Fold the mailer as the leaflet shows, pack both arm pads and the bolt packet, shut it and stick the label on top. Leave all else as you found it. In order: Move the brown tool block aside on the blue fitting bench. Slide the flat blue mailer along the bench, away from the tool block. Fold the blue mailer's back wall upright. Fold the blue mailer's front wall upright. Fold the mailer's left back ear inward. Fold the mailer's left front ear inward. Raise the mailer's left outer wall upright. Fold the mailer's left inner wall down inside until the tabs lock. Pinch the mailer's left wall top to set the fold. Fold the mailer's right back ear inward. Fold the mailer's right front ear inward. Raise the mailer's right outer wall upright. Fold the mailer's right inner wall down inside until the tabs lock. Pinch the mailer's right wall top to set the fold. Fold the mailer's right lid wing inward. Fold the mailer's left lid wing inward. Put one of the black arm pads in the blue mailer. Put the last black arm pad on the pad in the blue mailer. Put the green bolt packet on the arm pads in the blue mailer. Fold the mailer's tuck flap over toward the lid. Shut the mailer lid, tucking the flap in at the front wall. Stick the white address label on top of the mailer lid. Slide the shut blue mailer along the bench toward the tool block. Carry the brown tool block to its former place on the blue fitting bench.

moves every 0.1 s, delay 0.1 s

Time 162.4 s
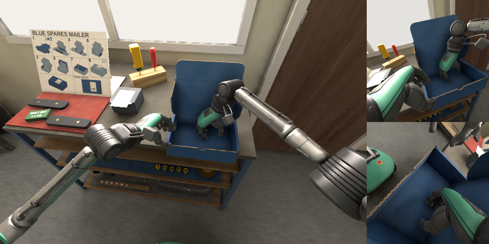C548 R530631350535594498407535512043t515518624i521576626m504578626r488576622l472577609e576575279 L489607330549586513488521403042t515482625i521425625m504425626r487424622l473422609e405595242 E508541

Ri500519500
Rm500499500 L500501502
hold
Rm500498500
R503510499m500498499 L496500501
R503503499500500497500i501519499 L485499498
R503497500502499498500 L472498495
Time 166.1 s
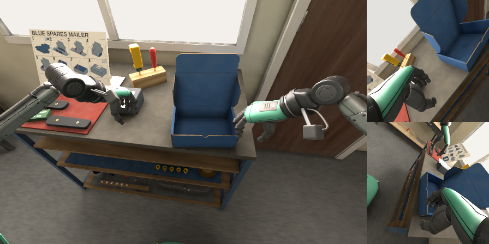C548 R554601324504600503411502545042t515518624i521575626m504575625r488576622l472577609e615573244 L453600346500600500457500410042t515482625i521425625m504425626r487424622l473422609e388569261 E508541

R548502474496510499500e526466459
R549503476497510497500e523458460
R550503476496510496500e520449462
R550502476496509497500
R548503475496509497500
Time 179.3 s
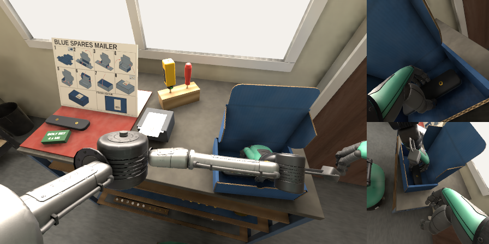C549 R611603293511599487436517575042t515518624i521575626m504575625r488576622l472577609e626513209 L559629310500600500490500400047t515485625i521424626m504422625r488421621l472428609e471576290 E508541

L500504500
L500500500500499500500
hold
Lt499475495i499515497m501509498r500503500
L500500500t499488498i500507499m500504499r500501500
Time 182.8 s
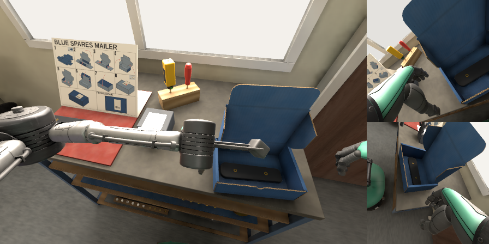C549 R611603293511599487436517575042t515518624i521575626m504575625r488576622l472577609e626513209 L511603311500600500489500401085t515503625i521403626m504403626r488403622l472403606e426565298 E508541

L450500528500501500500e446482477
L450500528
L450499529500501500500
L449500528
L449500528500501500500
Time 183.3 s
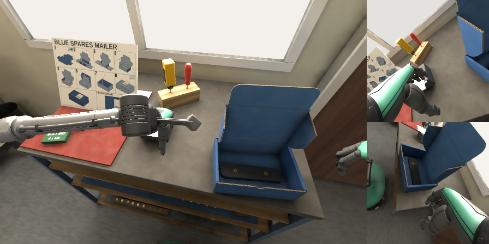C549 R611603293511599487436517575042t515518624i521575626m504575625r488576622l472577609e626513209 L485602326500600500487500401085t515503625i521403626m504403626r488403622l472403606e399556285 E508541

L450500528500501500500
L450500528
L450500528500501500500
L449500527
L448501526501501500500
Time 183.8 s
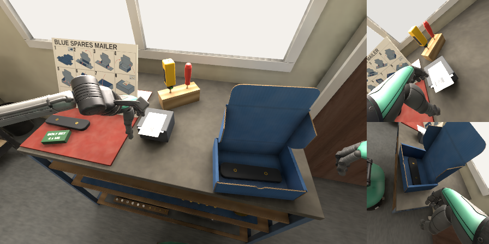C549 R611603293511599487436517575042t515518624i521575626m504575625r488576622l472577609e626513209 L459603340500600499485500401085t515503625i521403626m504403626r488403622l472403606e384548269 E508541

L448502524501501500500
L447502523
L447502521500501500500
L446503519
L445504517500501501500
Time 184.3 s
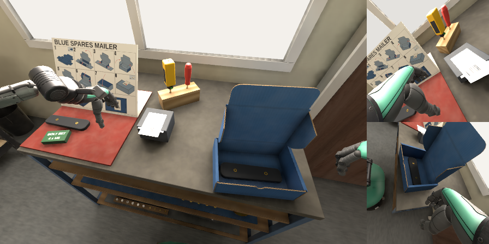C549 R611603293511599487436517575042t515518624i521575626m504575625r488576622l472577609e626513209 L431604352501600500483500401085t515503625i521403626m504403626r488403622l472403606e379542260 E508541

L444505516500501501500
L445505515501502500500
L445505514
L444505514
L444506514500501501500
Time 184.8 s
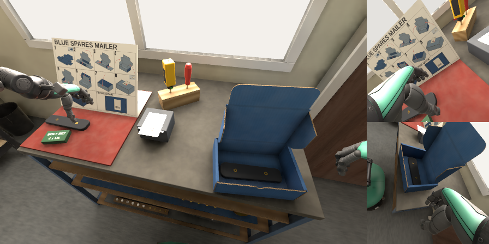C549 R611603293511599487436517575042t515518624i521575626m504575625r488576622l472577609e626513209 L402606360501600500481500402085t515503625i521403626m504403626r488403622l472403606e378541256 E508541

L445505514e504503511
L447507514500501500500e506506515
L449510514501501500500e509509518
L461520509500501501500e510512518
L478526505
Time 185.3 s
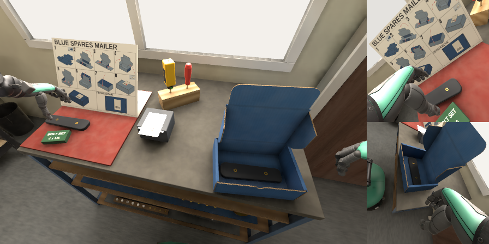C549 R611603293511599487436517575042t515518624i521575626m504575625r488576622l472577609e626513209 L375611367501600500479500402085t515503625i521403626m504403626r488403622l472403606e381544263 E508541

L492524501
L498512500
hold
hold
L500500500i500499500l500501500
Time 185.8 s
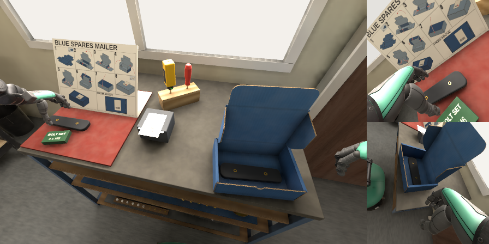C548 R611603293511599487436517575042t515518624i521575626m504575625r488576622l472577609e626514209 L372619368500600500479500402085t515503625i521403626m504403626r488403622l472403606e383548267 E508541

L497508502500501500500t500496500i500504500m500505500r500504500l500505502
L494517503i500504500
L494523503500501500500t500496500r500504500
L496524502t500497500i500503500m500503500r500504500
L498521501t499500500i500499500m501500500
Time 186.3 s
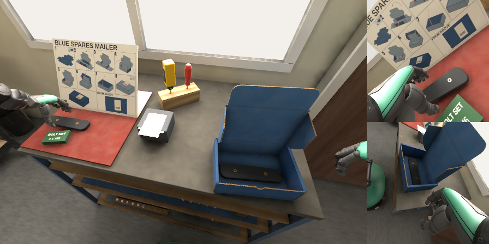C549 R611603293511599487436517575042t515518624i521575626m504575625r488576622l472577609e626514209 L370626369500600500477500403076t515499625i521407626m504408626r488407622l472410609e386552270 E508541

L499518500t500493500i500503500m500502499
L500510500t500499500i500501500m500501500
Lt500496500m500502500
Lt500487500i500506500m500504500
Lt500499500i500499500m500501500
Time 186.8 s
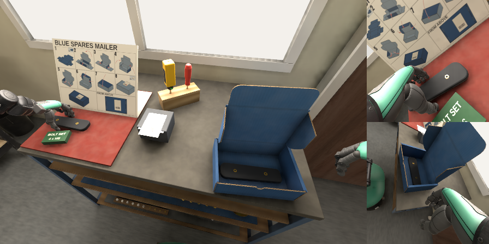C549 R611603293511599487436517575042t515518624i521575626m504575625r488576622l472577609e626513209 L369632369500600500477500403069t515494625i521409626m504411625r488409622l472410609e389556273 E508541

Li500500499m500502500r500502500l500502500
L500498500t500500499i500503499m500505500r500505500l500504500
L500497500t500498500i500504500l500503500
Lt500497500i500506500m500505500r500505500l499500499
Lt500496500i500506500m500505500r500505500l499498498
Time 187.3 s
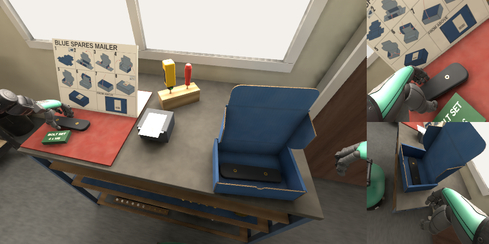C549 R611603293511599487436517575042t515518624i521575626m504575625r488576622l472577609e626514209 L369631369500600500477500403059t515490625i521414625m504417625r488414622l473417611e388555273 E508541

Li500505500m500505500r500505500l499497498
Li500505500m500505500r500505500l500493498
Lt500496500i500505500m500505500r500505500
Lt500501500i500505500m500499500r500505500
Lt500496500i500501500m500501500r500506500l500501500
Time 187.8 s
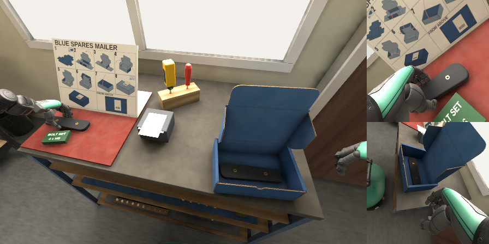C549 R611603293511599487436517575042t515518624i521575626m504575625r488576622l472577609e626514209 L369631369500600500477500403050t515487625i521422625m504423626r488422622l473409609e388555273 E508541

Lt500486498i500505499m500504499l500501500
Lt501475496i500510499m500507499r500503499l500501500
L500497500t502473494i500512498m500507498r500504499l500502501
L500488499t501473494i500514498m500508498
L500477500i500515498m500509498
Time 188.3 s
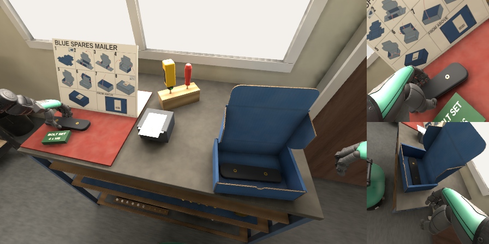C549 R611603293511599487436517575042t515518624i521575626m504575625r488576622l472577609e626514209 L369631369500600500478500403047t516484624i521422625m504423625r488424622l473411609e388555272 E508541

L500472500l500499500
L500473500
L500483500
hold
L500499500
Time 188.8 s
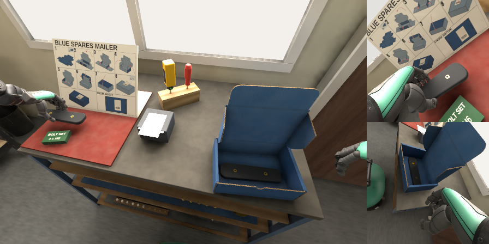C548 R611603293511599487436517575042t515518624i521575626m504575625r488576622l472577609e626514209 L369620369500600500477500403046t516484624i521422626m504423625r488424622l473412610e385550269 E508541

hold
L500497499
L501483499
L505469499
L521466495t499474494
L538473490
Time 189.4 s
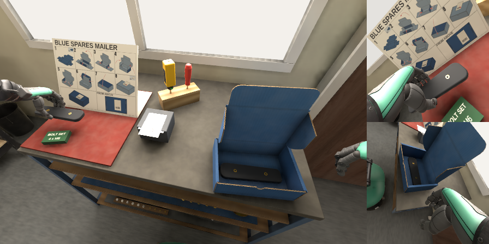C549 R611603293511599487436517575042t515518624i521575626m504575625r488576622l472577609e626513209 L370614369500600500478500403046t516484624i521422626m504423625r488424622l473412610e383548267 E508541

L551483486500499499500
L555490485
L556496485500499499500
L556497485499499500500
L557496485499498500500
